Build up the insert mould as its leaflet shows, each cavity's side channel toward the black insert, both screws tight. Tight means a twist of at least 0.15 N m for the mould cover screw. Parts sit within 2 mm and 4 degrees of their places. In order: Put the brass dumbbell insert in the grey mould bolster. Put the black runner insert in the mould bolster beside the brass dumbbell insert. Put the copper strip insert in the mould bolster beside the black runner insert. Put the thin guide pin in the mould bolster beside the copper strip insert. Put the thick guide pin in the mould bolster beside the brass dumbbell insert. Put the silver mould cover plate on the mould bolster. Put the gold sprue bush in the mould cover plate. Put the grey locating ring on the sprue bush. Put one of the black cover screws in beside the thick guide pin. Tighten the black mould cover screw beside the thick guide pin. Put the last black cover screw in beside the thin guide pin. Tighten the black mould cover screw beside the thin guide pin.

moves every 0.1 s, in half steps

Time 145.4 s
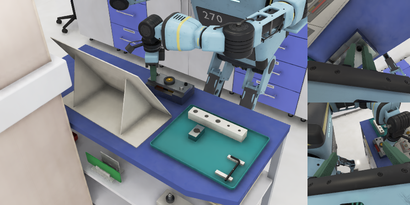C539 R499625585561546435428497430110e455667657 L493697526500600500495500600017e562640492

L500500500503386500500e500494500
L500500500503388500500
L500500500500388500500
L500500500500386500500
L500500500500388500500
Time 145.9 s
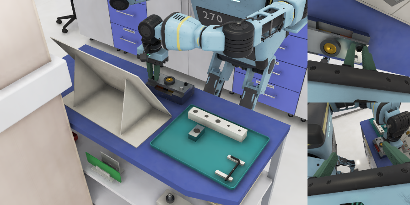C539 R499625585561546435428497430110e455667657 L493697526500600500411500545017e562640492

L500500500503388500500
L500500500503388500500
L500500500502386501500
L500500500500394500483
L500500500500434500500
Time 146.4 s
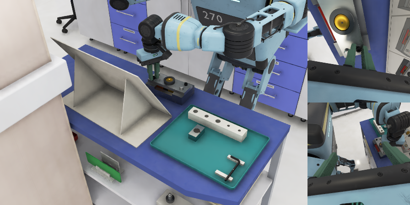C539 R499625585561546435428497430110e455667657 L493697526500600500413500450012e562640492

L500500500500476500500
hold
hold
hold
L500500500500548500500
L500500500500594500500
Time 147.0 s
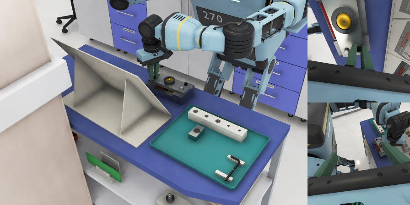C539 R499625585561546435428497430110e455667657 L493697526499600500409499458011e562640492

L500500500498610499500
L502500501498612499500
L502500501498612499500
L502500501498612499500
L502500501497612500500
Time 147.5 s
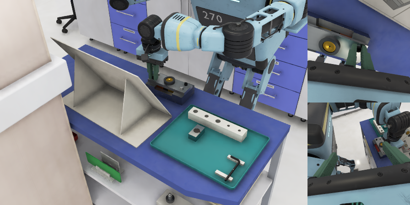C539 R498625585561546435428497430110e455667657 L493697526500600500418500557011e562640492

L503500500497612500500
L503500500498612499500
L503500500498612499500
L504500498498614499500
L504500498498614499500
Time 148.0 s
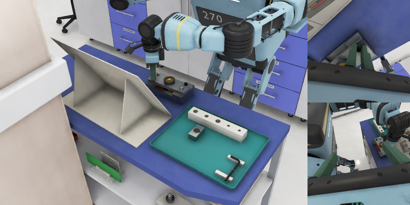C539 R498625585561546435428497430110e455667657 L493697527499600501508500600011e562640492

L504500498496612499500
L504500498496612499500
L503500497497612500500
L503500497498612499500
L503500497496612499500
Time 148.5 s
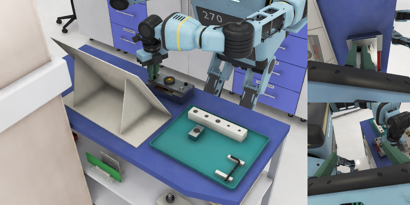C539 R499625585561546435428497430110e455667657 L493697527499600501590500543011e562640492

L503500497497612500500
L501500496497612500500
L501500496497612500500
L501500496497610500500
L501500496497610500500
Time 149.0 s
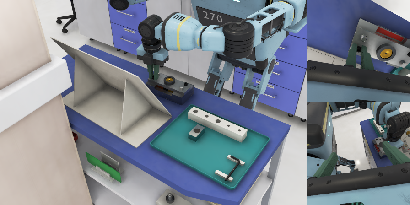C539 R499625585561546435428497430110e455667657 L493697527500600501583501444011e562640492

L501500496497612500500
L500500497497612500500
L500500497497612500500
L500500497497604500514
L498500499497566500506
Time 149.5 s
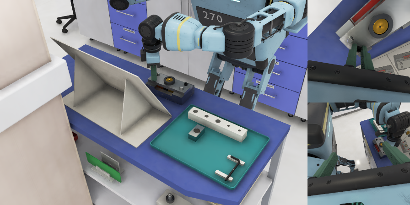C539 R499625585561546435428497430110e455667657 L493697527500600501495501400012e562640492

L498500499
hold
hold
L500500500500500500500
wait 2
L500500500500454500500
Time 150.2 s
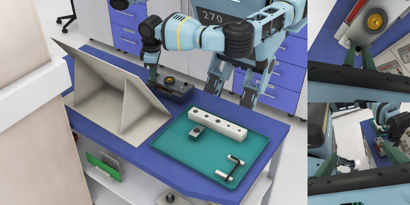C539 R499625585561546435428497430110e455667657 L493697526500600500488500401017e562640492

L500500500500406500500
L500500500502388501500
L500500500502388501500
L500500500503386500500
L500500500503386500500
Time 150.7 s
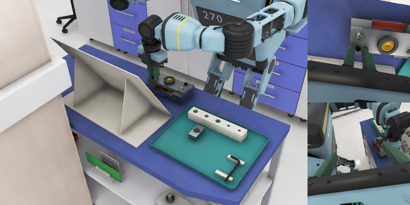C539 R499625585561546435428497430110e455667657 L493697526500600500579500439017e562640492

L500500500502386501500
L500500500502386501500e500492500
L500500500503388500500
L500498500503388500500
L502500501501386498500
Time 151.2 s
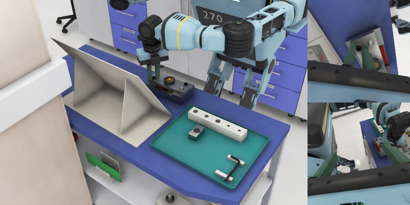C539 R499625585561546435428497430110e455667657 L493697526500600500592500539017e562640492

L500500500500386500500
L500500500502388501500
L500500500502388501500
L500500500502386501500
L500500500501386498500
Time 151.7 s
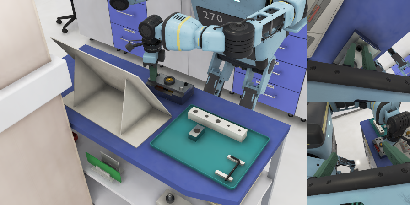C539 R499625585561546435428497430110e455667657 L493697526499600500512500599017e562640492

L500500500501388498500
L500500500502386501500
L500500500502386501500
L500500500503388500500
L500500500501388498500e499494502
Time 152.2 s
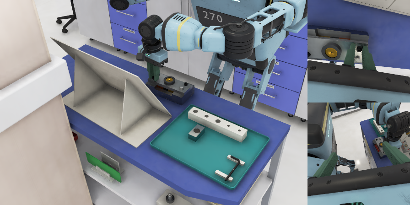C539 R499625585561546435428497430110e455667657 L493697526499600500426499568017e562641492

L500500500500388500500
L499500502500386500500
L500500500502386501500
L500500500503388500500
L500500500503396500483
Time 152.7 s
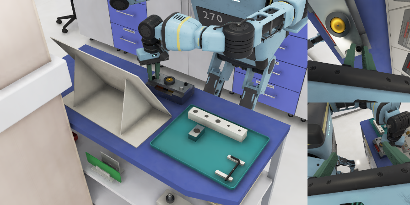C539 R499625585561546435428497430110e455667657 L493697526500600500408500460017e562640492

L500500500500434500500
L500500500500476500500
L500500500500496500500
hold
hold
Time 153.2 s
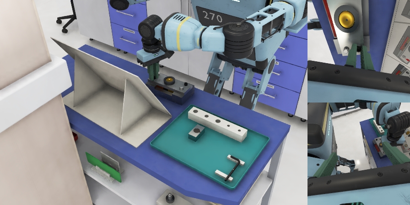C539 R499625585561546435428497430110e455667657 L493697526500600500418500443011e562640492

L500500500500548500500
L500500500498594499500
L500500500497610500500
L500500500497612500500
L500500500500612500500
